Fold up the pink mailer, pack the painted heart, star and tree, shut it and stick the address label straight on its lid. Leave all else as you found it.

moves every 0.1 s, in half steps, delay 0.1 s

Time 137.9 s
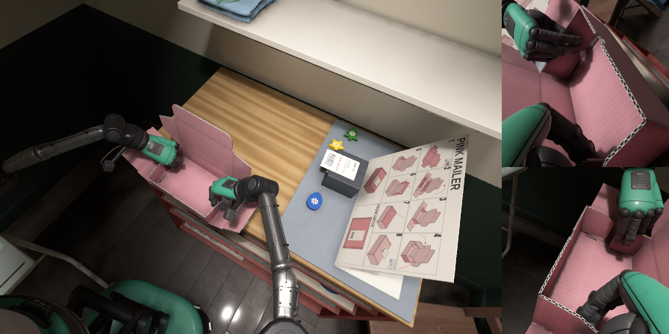C560 R486689324487598484422500562000t516539624i523552625m508551625r490543556l479540558e520631237 L446686362515593533409500541000t514462624i523449624m506449625r490457556l478458551e342651327

hold
R500506500
R501510501
Rl500498502
hold
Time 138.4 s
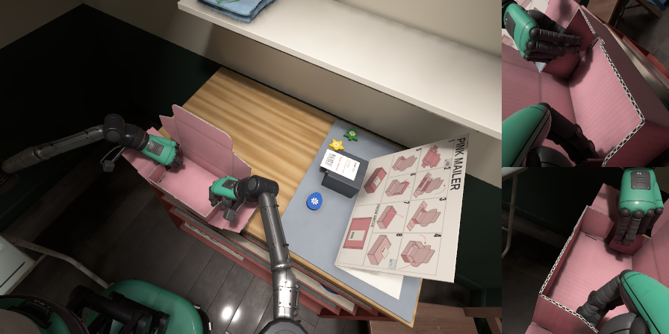C560 R486689324487598484422499562000t516539624i523552625m508551625r490543556l479540558e520632237 L446686362515593533409500541000t514462624i523449624m506449625r490457556l478458551e342651327

Rl499499503
Rl499500504
hold
Rl500500504
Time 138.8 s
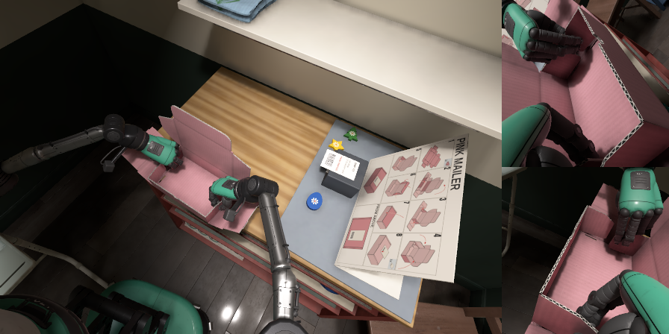C560 R486689324487598485422499562000t516539624i523552625m508551625r490543556l478538562e520632237 L446686362515593533409500541000t514462624i523449624m506449625r490457556l478458551e342651327

Rl501500503
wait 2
Lt502485495i499507497m499507497
Lt501495499i500502499m500502499
Lt500501500i500499500m500499500
Lt500501500i500498500
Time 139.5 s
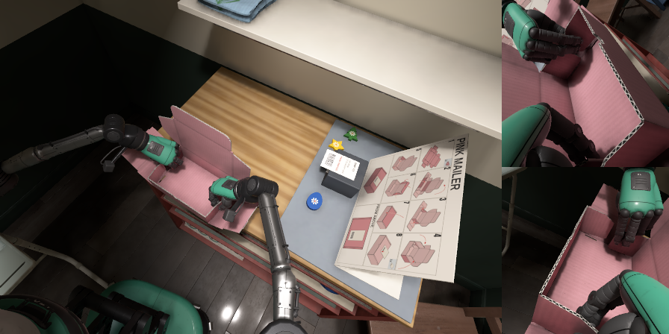C560 R486689324487598485422499562000t516539624i523552625m508551625r490543556l480538563e520632237 L446686362515593533409500541000t515463624i523449624m506449625r490457556l478458551e342651327

Lt500501500i500498500m500498500
Lt500502500i500497500m500498500
Lt500505500i500494501m500492500r500501501l500501501
Lt500511500i500488501m500486500r500501502
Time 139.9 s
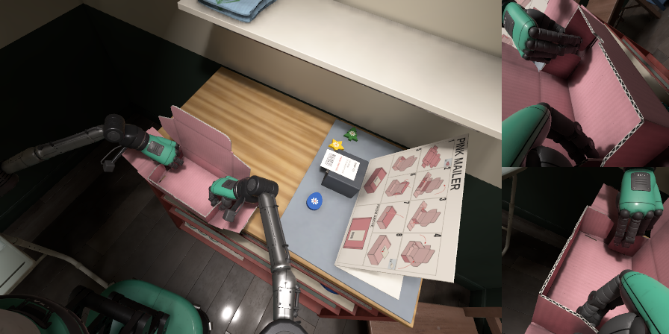C560 R486689324487598485422499562000t516539624i523552625m508551625r490543556l480538563e520632237 L446687362515593533409500541006t514466624i523445625m506445625r490457556l478459551e342651327

Lt501514500i500485501m500484500r500502506l500501504
Lt501510500i500488500r500501504l501501504
Lt500504500m500494500l501501506
Lr500502503
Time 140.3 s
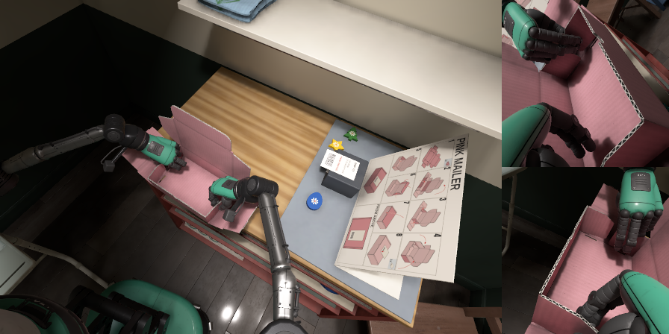C560 R486689324487598485422499562000t516539624i523552625m508551625r490543556l480538563e520632237 L446687362515593533409500541034t515478624i523430625m506429625r490459561l479460555e342651327

Li501499500r500502503l500501504
Lr500501503l500500502
Lr500500502
hold
L500496500r500499501
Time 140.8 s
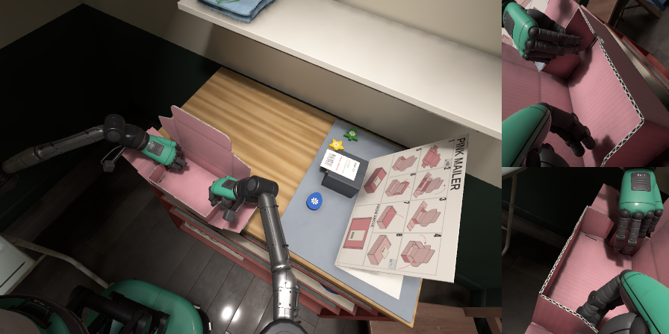C560 R486689324487598485422499562000t516539624i523552625m508551625r490543556l480538563e520632237 L446687362515593533409500541034t515478624i524429625m506428625r490461565l478461559e342651327

L497476497r500499501
L493450493
L482434495493502498500r500500501e487470507
L467428506484506498500
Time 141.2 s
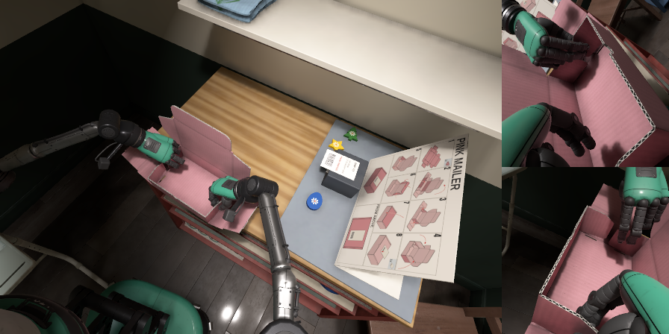C560 R486689324487598485422499562000t516539624i523552625m508551625r490543556l480538563e520632237 L444677361516594531409501542034t515478624i524429625m506428625r490460566l478461559e340648328

L443428527469512496500
L424434544455516496500
L413440554449518493500
L412450553454518492500
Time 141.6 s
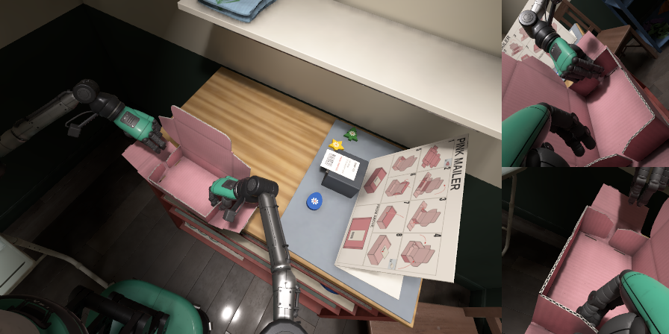C560 R486689324487598485422499562000t516539624i523552625m508552625r490543556l480538563e520631237 L429663367522598503414518549034t515478624i524429625m506428625r490460566l478461559e340643329

L416478551465514492500
L421508553479508492500
L426532550487502493500
L435544545492500491500
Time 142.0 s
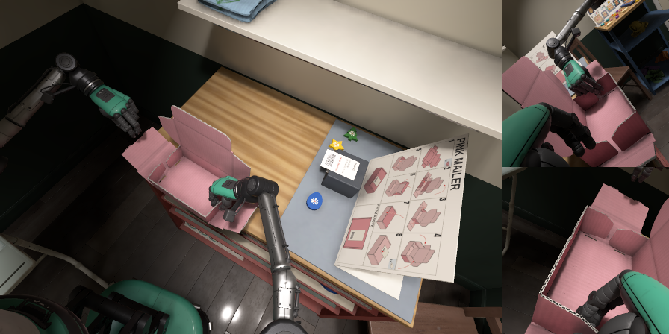C560 R486689324487598485422499562000t516539624i523552625m508551625r490543556l480538563e520631237 L412662377528594483420533550034t515478624i524429625m506428625r490460566l478461559e343640329

L461558529492500488500
L488562511490500487500
L503542500493500493500
L503516500
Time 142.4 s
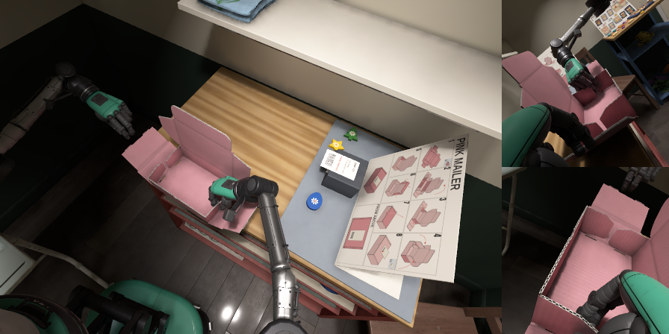C560 R486689324487598485422499562000t516539624i523552625m508552625r490543556l480538563e520631237 L407673380536591478423542548034t515478624i524429625m506428625r490460566l478461559e345643329

L501502501500500500500
L501500501
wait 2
L501500501
hold
L501500501
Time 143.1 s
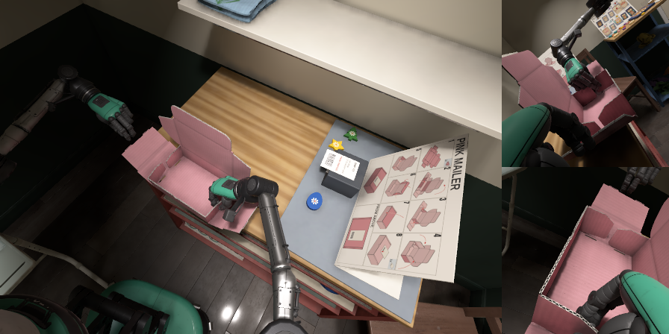C560 R486689324487598485422499562000t516539624i523552625m508552625r490543556l480538563e520631237 L407673380536591478423542548034t515478624i524429625m506428625r490460566l478461559e345643329

hold
L501500501
hold
L509514497496500493500
L520538489488500481500
L533544480484500474500
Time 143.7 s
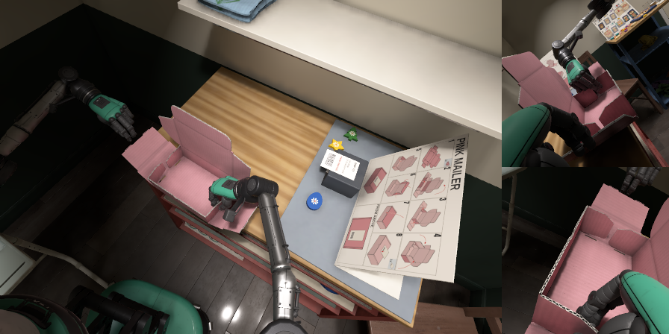C560 R486689324487598485422499562000t516539624i523552625m508551625r490543556l480538563e520631237 L409676379542587475426549546034t515478624i524429625m506428625r490460566l478461559e347646328

L542524474485500476500
L548500469488500481500e493530493
L549482468490502487500m500496502e487522493
Rl502498500 L551476466492502491500m500495502
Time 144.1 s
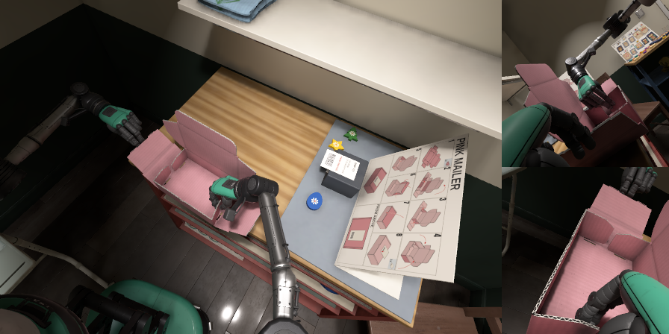C560 R486689324487598485422500562000t514539623i523549624m509554626r490543556l479538564e520632237 L418676373555577467435564541033t515478624i524429625m506431624r490460566l478461559e346652327

L552474468495500491500m500495502
Rl502498499 L553482466496500493500
Rl502498499 L552490465496500496500m500500501
Rt506520492m497489494l502498500 L551496466497500497500m500501500
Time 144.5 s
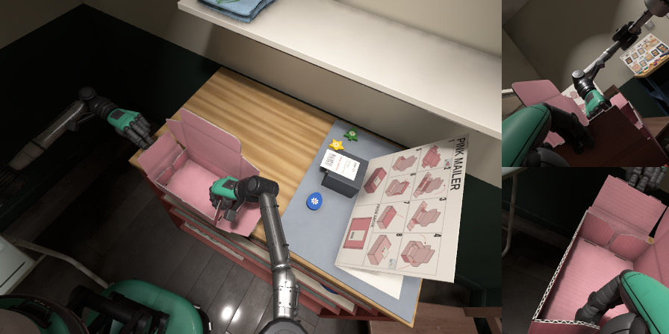C560 R486690324487598484422500562000t513539623i523549624m509554626r490543556l481536563e520632237 L429671366559572464439569538036t515478624i524429625m506426626r490460566l478461559e346657325

Rl501499502 L546500470500500500500m500501500
L540508473503500506500m500501500
L535512476507500510500m500502500
L529516481512500519500
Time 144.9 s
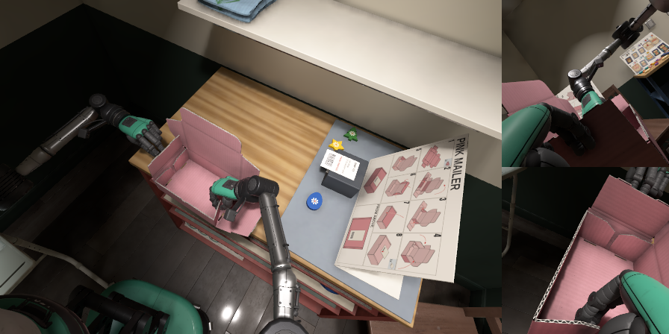C560 R486690324487598484422500562000t513539623i523549624m508555626r490543556l481534564e520632237 L437672360556575465436566540035t515478624i524429625m506428626r490460566l478461559e347659324

L523518487518500527500m500501499
L520518489523498530500e497472511
L519518493527496529500
L519522493532494528500i500497501
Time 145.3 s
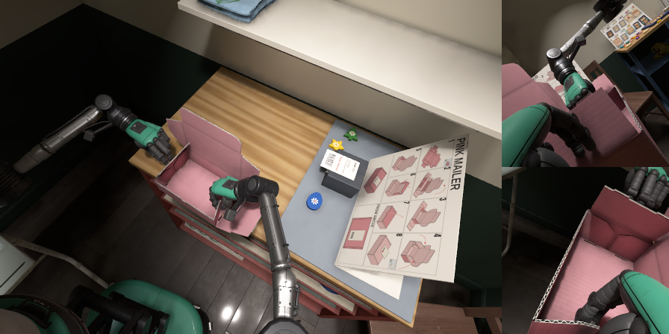C560 R486690324487598484422500562000t513539623i523549624m508555626r490543556l481534564e520631237 L441675358540589479424545547032t515478624i524432624m506430625r490460566l478461559e347654326

Rl500501504 L517528492536494524500m500498501
Rm498490495l500500504 L513538493538492520500i500493502
Rl501500503 L509546495539492518500i500493502
Rl501499502 L506544495542494515500i500496501
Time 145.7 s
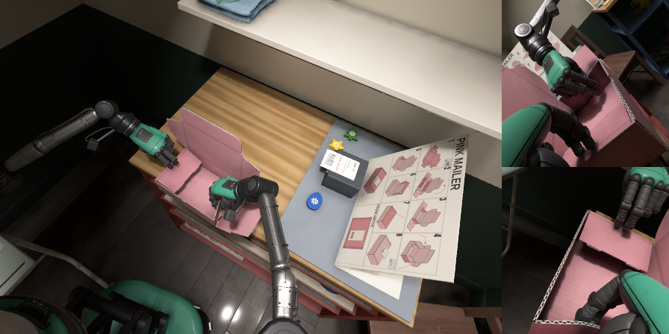C560 R486690324487598484422500562000t513539623i523549624m508555626r490543556l480534568e520632237 L443679357528596505417521552037t515478624i524425626m506426625r490460566l478461559e343652326

Rl501500502 L502544496543496514500
Rl501500502 L497534500532496511500i500503500m500504500
L496516501515498505500i500504500
Li500504500m500504499
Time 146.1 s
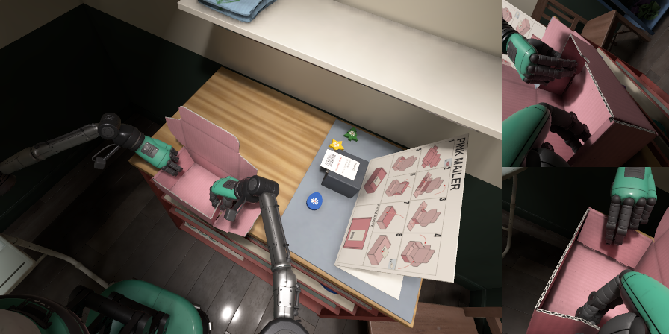C560 R486690324487598484422500562000t514540623i523550624m508554626r490543556l481534570e520632237 L444685357521594527415504553037t515478624i524425626m506427626r490460566l478461559e339652326

Li500504500
hold
Li500504499
hold
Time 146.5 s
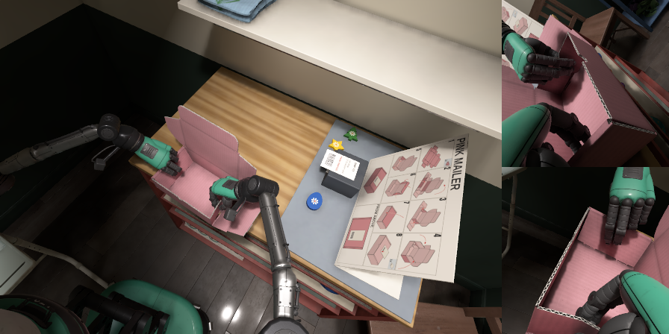C560 R486690324487598484422500562000t515540623i523551624m508554626r490543556l481534570e520632237 L443685357521594528415504553035t515478624i524427626m506429625r490460566l478461559e339652326

Li499504499
hold
L500502503500502500500t500495500i500502500m500500501
L501504501501504501500i500501500
L501504501501504501500m500499500
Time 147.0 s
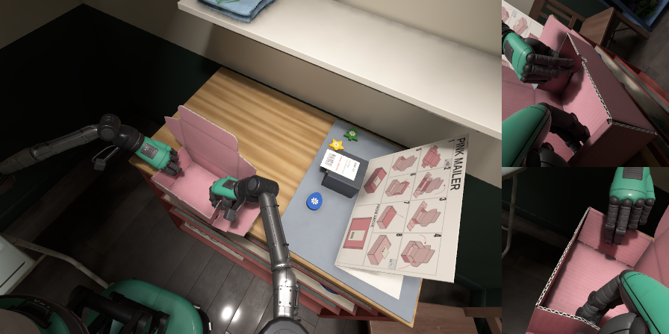C560 R486690324487598484422500562000t515540623i523551624m508554626r490543556l481534570e520632237 L444686357521594527416504553033t515476624i524428626m506429625r490460566l478461559e340652326

L501506501500504503500t500496500
L501504501500504503500t500496500
Lt500496500
Lt500496500
